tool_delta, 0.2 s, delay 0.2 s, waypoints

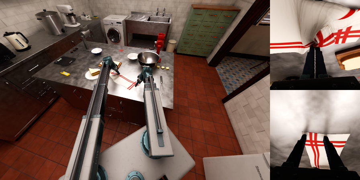R 28 677 615, -28 93 26, -70 -1 -71, 47. L -184 674 781, 23 91 33, -81 -1 58, 3. Camera 698, 0 78 63, 100 0 0

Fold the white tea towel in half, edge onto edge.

R499500505501506501500 L500500500500500500503
